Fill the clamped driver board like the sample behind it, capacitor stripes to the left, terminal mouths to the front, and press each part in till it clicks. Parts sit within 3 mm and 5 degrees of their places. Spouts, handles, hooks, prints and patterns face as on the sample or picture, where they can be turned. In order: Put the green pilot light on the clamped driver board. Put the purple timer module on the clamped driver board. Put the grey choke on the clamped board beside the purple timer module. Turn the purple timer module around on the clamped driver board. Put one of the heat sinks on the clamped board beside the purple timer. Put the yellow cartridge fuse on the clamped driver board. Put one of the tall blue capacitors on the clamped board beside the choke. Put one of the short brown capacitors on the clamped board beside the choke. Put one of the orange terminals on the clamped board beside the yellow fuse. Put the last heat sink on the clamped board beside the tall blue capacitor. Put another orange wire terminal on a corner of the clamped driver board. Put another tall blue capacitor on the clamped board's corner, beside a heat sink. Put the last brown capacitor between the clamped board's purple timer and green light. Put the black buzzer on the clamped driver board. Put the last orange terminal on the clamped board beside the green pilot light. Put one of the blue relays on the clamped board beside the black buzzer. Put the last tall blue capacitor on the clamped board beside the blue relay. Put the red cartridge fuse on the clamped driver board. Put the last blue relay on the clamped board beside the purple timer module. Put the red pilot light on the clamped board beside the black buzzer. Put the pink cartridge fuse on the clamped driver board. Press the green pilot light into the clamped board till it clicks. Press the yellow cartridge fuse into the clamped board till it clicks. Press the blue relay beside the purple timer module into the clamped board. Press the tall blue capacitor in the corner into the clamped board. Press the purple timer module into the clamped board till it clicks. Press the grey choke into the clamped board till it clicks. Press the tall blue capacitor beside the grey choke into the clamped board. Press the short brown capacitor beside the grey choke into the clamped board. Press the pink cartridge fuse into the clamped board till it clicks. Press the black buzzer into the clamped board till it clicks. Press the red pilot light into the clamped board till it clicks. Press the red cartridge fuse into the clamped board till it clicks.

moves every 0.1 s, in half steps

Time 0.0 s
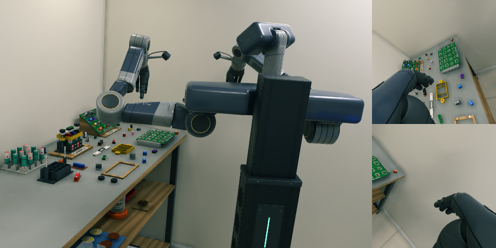C515 R559584709500600500496500600096t515488623i521606624m504606625r487607622l472604602e625569656 L464584656500600500504500400096t515512623i521394624m504394625r487393622l472396602e447582573

R503498498 L503498498
B501500502
B503498507
B506496514
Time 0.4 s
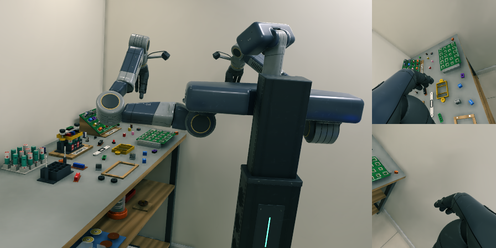C515 R557583710500600500495500600096t515488623i521606624m504606625r487607622l472604602e624569657 L463584655500600500505500400096t515512623i521394624m504394625r487393622l472396602e447582572

L502498499 B508495521
B511494528
R501500497 B514492535
B517491542
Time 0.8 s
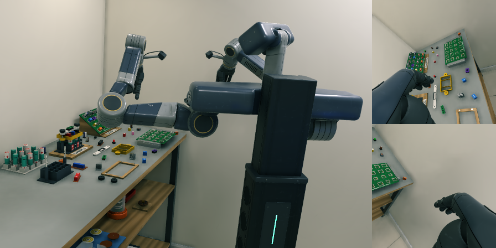C515 R546584713500600500486500599096t515488623i521606624m504606625r487607622l472604602e618569665 L458583649500600500514500401096t515512623i521394624m504394625r487393622l472396602e449582567

B519490548
B522489553
B524487559
B526486564
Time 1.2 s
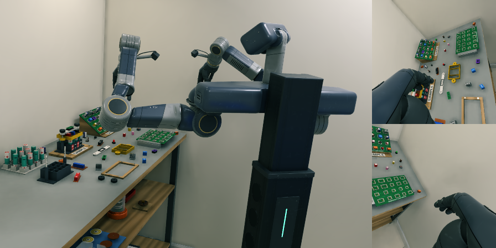C515 R525584716500600500469500595096t515488623i521606624m504606625r487607622l472604602e605569680 L449583639500600500531500405096t515512623i521394624m504394625r487393622l472396602e454582556

B527486568
B529485572
B531484575
B532484578
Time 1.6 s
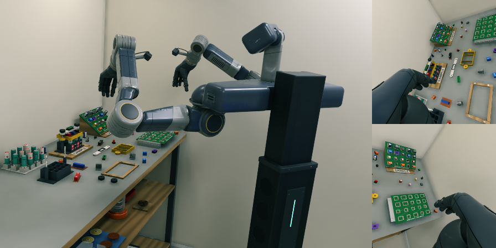C515 R498584715500600500449500586096t515488623i521606624m504606625r487607622l472604602e584569697 L440583622500600500551500414096t515512623i521394624m504394625r487393622l472396602e463582543

B533484581
B534483583
B534483583
B534483583
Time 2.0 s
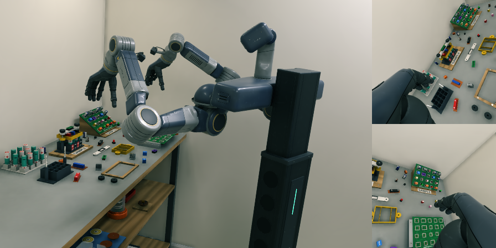C515 R468584707500600500429500571096t515488623i521606624m504606625r487607622l472604602e556569711 L435583602500600500571500429096t515512623i521394624m504394625r487393622l472396602e477582531

B534483584
B534483583
B533484581
B532484579
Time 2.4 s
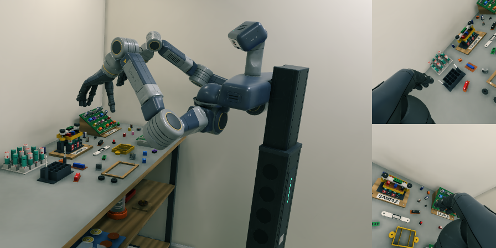C515 R441584691500600500414500551096t515488623i521606624m504606625r487607622l472604602e525569717 L435583582500600500586500449096t515512623i521394624m504394625r487393622l472396602e494582523

B531484577
B530485574
B529486570
B527486566
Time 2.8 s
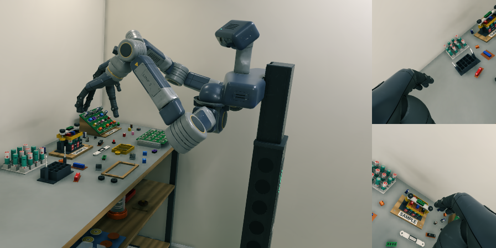C515 R421584671500600500405500530096t515488623i521606624m504606625r487607622l472604602e497569715 L440583564500600500595500470096t515512623i521394624m504394625r487393622l472396602e510582519

B525487562
R504498502 B522488556
B520489550
B518490544
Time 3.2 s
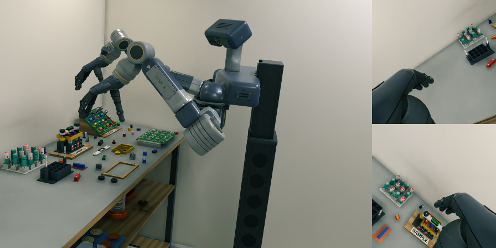C515 R410584654500600500401500514096t515488623i521606624m504606625r487607622l472604602e476569710 L446583551500600500599500486096t515512623i521394624m504394625r487393622l472396602e523582519

B515492539
B512493532
B510494525
B507496518
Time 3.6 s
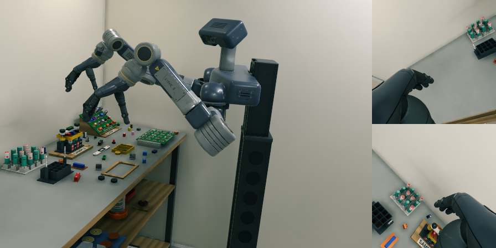C515 R404584644500600500400500505096t515488623i521606624m504606625r487607622l472604602e464569705 L450583545500600500600500495096t515512623i521394624m504394625r487393622l472396602e530582520

B504498511
hold
hold
hold
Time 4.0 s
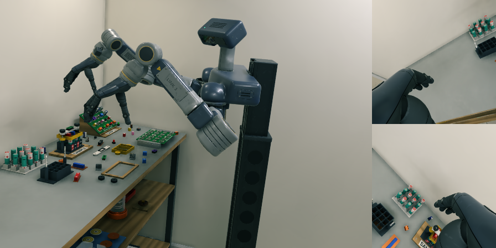C515 R404583643500600500400500504096t515488623i521606624m504606625r487607622l472604602e462569704 L451583544500600500600500496096t515512623i521394624m504394625r487393622l472396602e532582520

hold
hold
hold
Ri499500500m500491500r500498500
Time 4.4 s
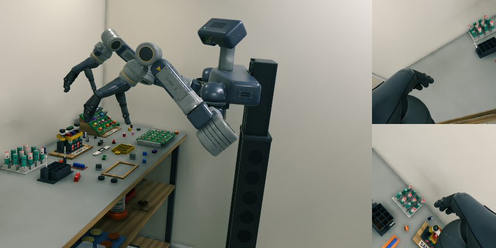C515 R404584643500600500400500504096t515488623i521606624m504606625r487607622l472604602e462569704 L450583544500600500600500496096t515512623i521394624m504394625r487393622l472396602e532582520

Ri497500500m500470494r500475500l501490505
Ri495500500m501448474r501445484l504460505
Ri495500500m502451454r502442458l507438483
Rm502472458r502464448l506450456
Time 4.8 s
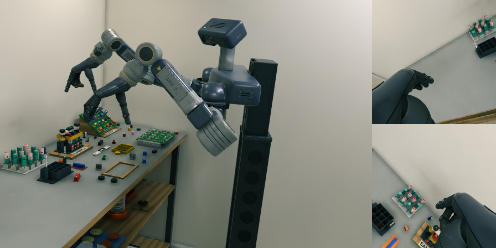C515 R404584643500600500400500504073t515488623i516605624m505547588r489544591l478548597e462569704 L450583544500600500600500496096t515512623i521394624m504394625r487393622l472396602e532582520

Rr501489464l503478457
Rr501499485l500499478
Rl500500494
Rl501500498
Rr500500499l501500498
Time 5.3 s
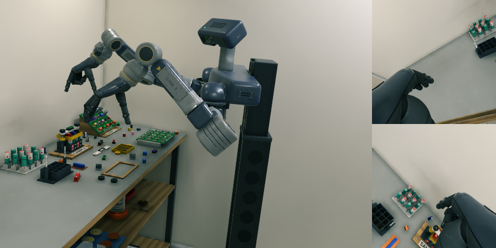C515 R404584643500600500400500504072t515488623i515605624m506544575r490540567l479538562e462569704 L450583544500600500600500496096t515512623i521394624m504394625r487393622l472396602e532582520

hold
Rt500502500i500496501l500501498
R504498507t500510502i500484502
R504498514t500513501i500483501
R506500538t500514500i500487500
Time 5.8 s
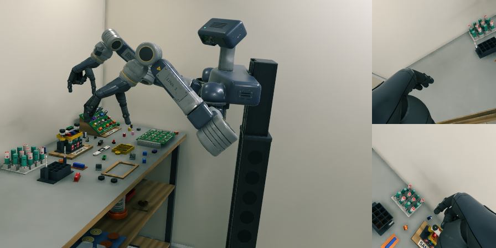C515 R404583645500600500400500504052t515499625i515589625m506544575r490540566l479539560e462569705 L450584544500600500600500496096t515512623i521394624m504394625r487393622l472396602e532582520

R507500568503502501500t500511500i500489500
R509498599504502500500t500512500i500487500
R512498620504502500500t500514500i500488500e518512591
R514500631504502500500t500512500i500488500e527512598
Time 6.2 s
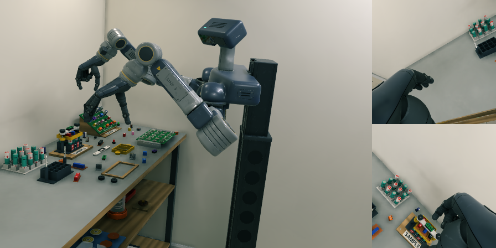C515 R406583667500600503400499506029t515515624i515574625m506544575r490540566l479539560e464572721 L450583544500600500600500496096t515512623i521394624m504394625r487393622l472396602e532582520

R512500632503502498500t500510500i500488500e532516590
R512500632503502498500t500509500i500495500e539516586
R512498632504502500500t500509500i500495500e542514580
R513498634504502500500t500506499i501491498m500500499l500500499e545512573
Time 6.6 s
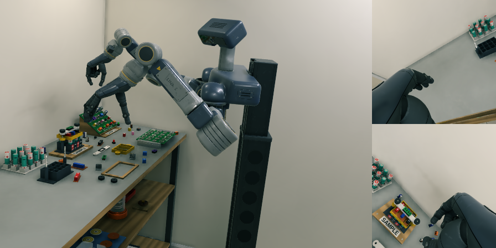C515 R408583696500600506400500507013t515526624i515565626m506544575r490540566l479539560e473575740 L450583544500600500600500496096t515512623i521394624m504394625r487393622l472396602e532582520

R513500634504504500500t500499500i500499500e549516569
R511500635504504500500t500503499i500497499e549512560
R510498633504502500500t502524492i503479491m500500498r500501498l500500498e550514554
R512504632504502500500t500504500i500501500m500500501r500501500l500499500e552516550
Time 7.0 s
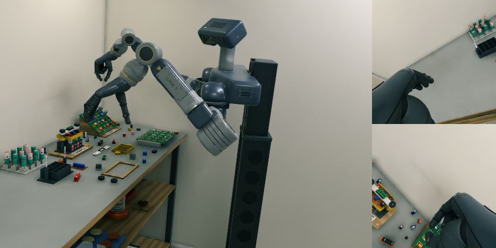C515 R410584725501600509400500509000t516539621i517551621m506544573r490541565l478539558e484579755 L450583544500600500600500496096t515512623i521394624m504394625r487393622l472396602e532582520

R513514634504502500500t501510497i502491497m500500499r500500499l501500500e552520546
R513536634504502500500t499491503i498512504m500500501r500500501l500500501e552534542
R512562632504502500500l500500501e553548539
R512584632504504500500r500500501e554556533
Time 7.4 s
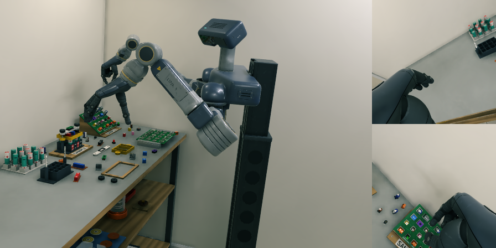C515 R412594754501599512401500511006t515532624i516562625m506544574r490541566l478539560e496586764 L451583544500600500600500496096t515512623i521394624m504394625r487393622l472396602e532582520

R512594632504504500500
R512600632504502500500
R511600630504502500500
R511600630504502500500e531542505
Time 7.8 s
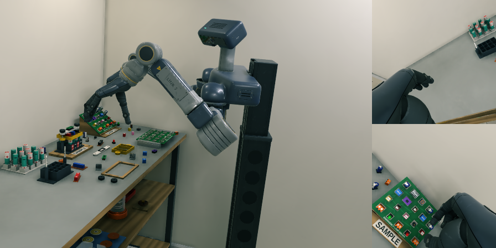C515 R414616783502599514401500513009t515530624i515563625m506544574r490540566l478539560e506599768 L450583544500600500600500496096t515512623i521394624m504394625r487393622l472396602e532582520

R511600630505502501500e522534501
R512600620505502501500e510532497
R510600605504502500500e498526492
R506594578504502500500
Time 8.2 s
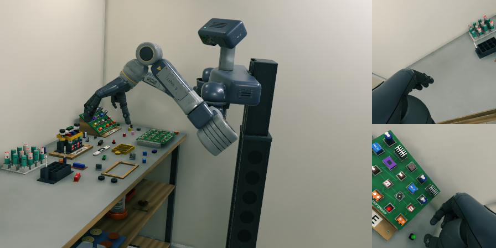C515 R416638808503598517401501514009t515530624i515563625m506544574r490541566l478539560e509606768 L451583544500600500600500496096t515512623i521394624m504394625r487393622l472396602e532582520

R503584545
R501560518
R500534504
R499512498
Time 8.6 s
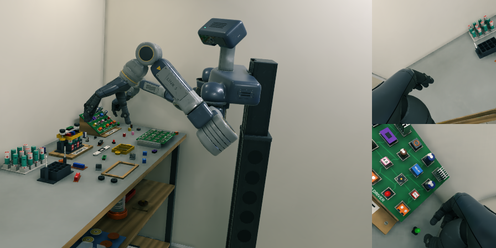C515 R416650813503598518401500515009t515530624i515563625m506544574r490540566l478539560e508611766 L450583544500600500600500496096t515512623i521394624m504394625r487393622l472396602e532582520

hold
hold
R502498499
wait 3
R503496498
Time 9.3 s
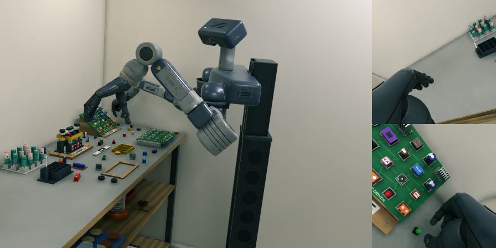C515 R416650812503598518401500515009t515530624i515563625m506544574r490540566l478539560e508611766 L450583544500600500600500496096t515512623i521394624m504394625r487393622l472396602e532582520

hold
hold
hold
R500506500503504501500
R498514501503506501500
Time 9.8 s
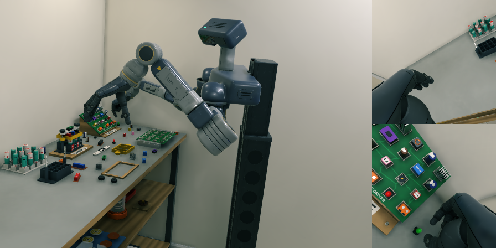C515 R416651812503598519401500516009t515530624i515563625m506544574r490540566l478539560e508612766 L450583544500600500600500496096t515512623i521394624m504394625r487393622l472396602e532582520

R498522501
R500524500
R502526499
R502524499
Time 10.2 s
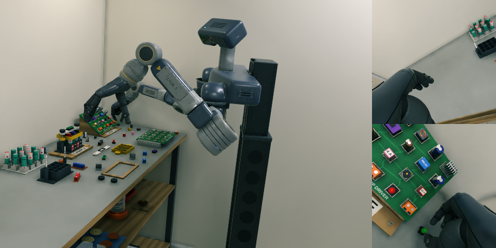C515 R415656813503598519401500517009t515530624i515563625m506544574r490540566l478539560e508614765 L450583544500600500600500496096t515512623i521394624m504394625r487393622l472396602e532582520

R502520499
R503516501
R503512501
R502508499
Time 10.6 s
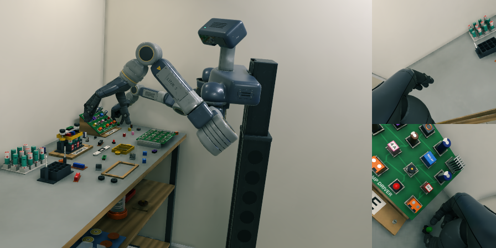C515 R415660813503598519401500517009t515530624i515563625m506544574r490540566l478539560e507616764 L450583544500600500600500496096t515512623i521394624m504394625r487393622l472396602e532582520

hold
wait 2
Rt500505500i500495500
R503500501
Rt500505500i501495500
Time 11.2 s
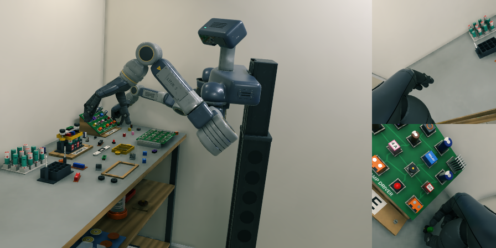C515 R415660813503598519401500517003t515533624i516560626m506544574r490540566l478539560e507616764 L450583544500600500600500496096t515512623i521394624m504394625r487393622l472396602e532582520

Rt500504500i501495500
Rt500504500i501495500
R502498499t500501499i500498499
R502492499t501506498i501494497m500500499r500500499l500500499
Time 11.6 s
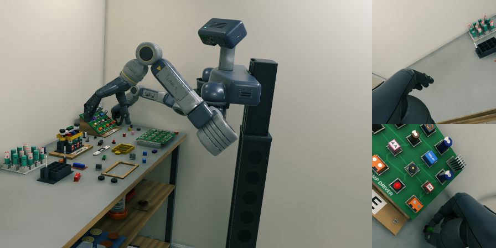C515 R415660813503598519401500517000t515535625i516557626m506544574r490540566l478539560e507616764 L450583544500600500600500496096t515512623i521394624m504394625r487393622l472396602e532582520

R506484494500498500500t501510496i501490496m500500497r500500497l501500497
R519462482500486500500
R538444462500472500500t501510497m500500497r500500497l501501497e547500517
R563434433500454500500m500500497r500500497l501501497e573510518
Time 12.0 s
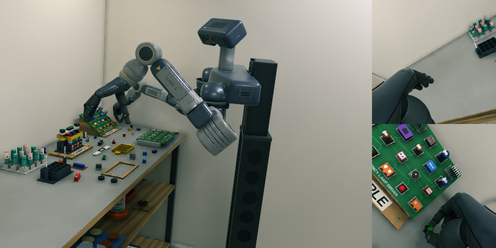C515 R419653809501598520400500507000t515536624i516557625m507544571r490540563l479539557e513616766 L450583544500600500600500496096t515512623i521394624m504394625r487393622l472396602e532582520

R586432409498438501500m500500497r500500497e584518514
R599438396497430499500m500500497r500500497l500500498
R603448391499426498500
R601468395497426499500m500500497r500501497l500500498
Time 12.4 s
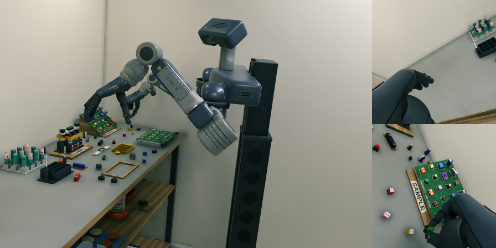C515 R439640788491598519409500459000t515536624i516557625m507544567r490540559l479540554e531621767 L451583544500600500600500496096t515512623i521394624m504394625r487393622l472396602e532582520

R597486400497426499500e552520490
R592496407497426499500m500500497l500501498
R586498413497424499500m500500497r499501498
R579498422496424498500
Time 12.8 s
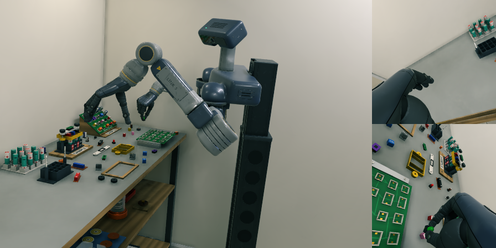C515 R458638767483598512444500417000t515536624i516557625m507544564r490542557l479541552e541626765 L451583544500600500600500496096t515512623i521394624m504394625r487393622l472396602e532582520

R573500430498426497500e513498499
R565500441499426498500m500501499r500501499l500501499e521474513
R559500447499424498500e523450524
R553500455497426499500e519436528
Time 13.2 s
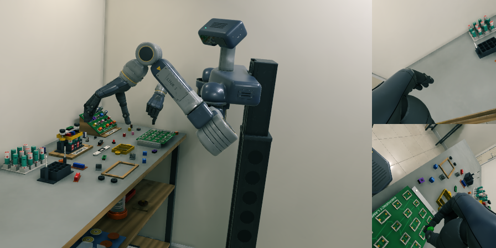C515 R472638754480598502496501400000t515536624i516557625m507545562r490543556l478542551e545621766 L450583544500600500600500496096t515512623i521394624m504394625r487393622l472396602e532582520

R546498464497426499500e510430529
R539498472497426499500e496422530
R534500478499426498500e484416528
R529500486499428498500e479414524
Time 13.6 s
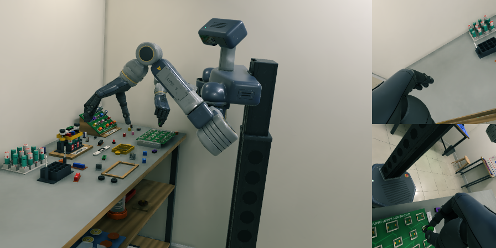C515 R481638747483598490549500413000t515536624i516557625m507545562r490543556l478542550e546605773 L450583544500600500600500496096t515512623i521394624m504394625r487393622l472396602e532582520

R524500490500428500500e469414518
R519498493500428500500e459414512
R514500496500430500500e457416506
R512512500498440501500e459432501
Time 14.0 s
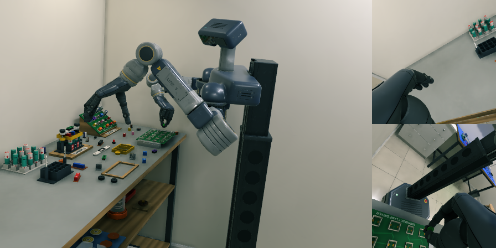C515 R485638745490598483587500451000t515536624i516557625m507545562r490543556l478542550e538586775 L451583544500600500600500496096t515512623i521394624m504394625r487393622l472396602e532582520

R509526499498454501500e468448498
R507528500500472500500e480470498
R504524500500488500500e487488498
R502512499
